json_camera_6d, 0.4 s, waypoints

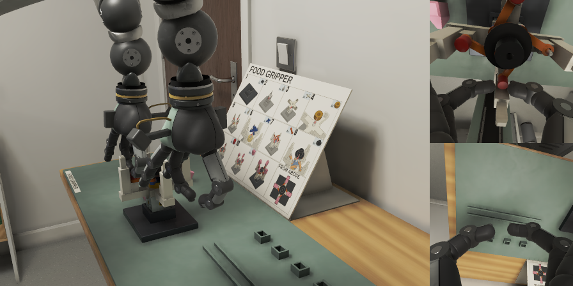R -25 86 673, 4 95 32, -66 -21 72, 14, tips 0 -17 129, 23 102 129, 0 15 131, -23 102 129. L -164 62 935, -3 96 27, 47 25 -85, 14, tips 0 17 129, 23 -98 133, 0 -15 131, -23 -99 132. Base. Camera 479, -4 -95 -32
{"right": {"position": [-0.025, 0.086, 0.673], "rotation": [-0.746, 0.243, -0.620, -0.665, -0.213, 0.716], "gripper": 0.014, "thumb": [0.000, -0.017, 0.129], "index": [0.023, 0.102, 0.129], "middle": [0.000, 0.015, 0.131], "ring": [-0.023, 0.102, 0.129]}, "left": {"position": [-0.164, 0.062, 0.935], "rotation": [0.884, -0.097, 0.456, 0.466, 0.251, -0.849], "gripper": 0.014, "thumb": [0.000, 0.017, 0.129], "index": [0.023, -0.098, 0.133], "middle": [0.000, -0.015, 0.131], "ring": [-0.023, -0.099, 0.132]}, "base": [0.000, 0.000, 0.000]}

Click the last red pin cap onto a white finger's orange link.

{"right": {"position": [-0.025, 0.086, 0.673], "rotation": [-0.746, 0.244, -0.620, -0.665, -0.213, 0.716], "gripper": 0.014, "thumb": [0.000, -0.017, 0.129], "index": [0.023, 0.102, 0.129], "middle": [0.000, 0.015, 0.131], "ring": [-0.023, 0.102, 0.130]}, "left": {"position": [-0.164, 0.039, 0.927], "rotation": [0.881, -0.108, 0.462, 0.473, 0.256, -0.843], "gripper": 0.014, "thumb": [0.000, 0.017, 0.129], "index": [0.023, -0.102, 0.129], "middle": [0.000, -0.015, 0.131], "ring": [-0.023, -0.102, 0.130]}, "base": [0.000, 0.000, 0.000]}
